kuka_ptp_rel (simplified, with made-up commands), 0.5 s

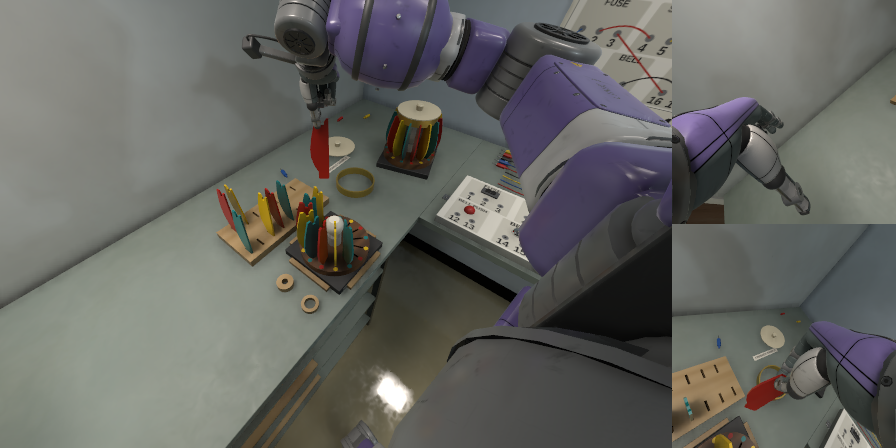R joints 105 62 -78 102 53 -97 83, 531 -359 289, 0 -1 -100, 67 -74 1, 0, tips 15 41 124, 17 54 125, 7 44 64, -10 42 57. L joints 100 66 -46 119 76 -100 45, 448 271 412, 0 0 -100, -100 0 0, 96, tips 15 12 123, 21 -106 124, 4 -106 125, -13 -107 122. Torso joints 490. Base. Head -41 49. Camera 112 -50 559, 49 -42 -76, -65 -76 0

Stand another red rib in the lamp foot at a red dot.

R: PTP_REL {A1 -3.74, A2 18.75, A3 4.38, A4 15.13, A5 12.64, A6 24.26, A7 -34.67}
R: SET_middle({middle_x 0.0, middle_y 0.6, middle_z -1.0})
R: SET_ring({ring_x 0.0, ring_y 0.7, ring_z -1.1})
L: PTP_REL {A1 -0.01, A2 0.05, A3 0.03, A4 0.04, A5 0.03, A6 0.01, A7 0.01}
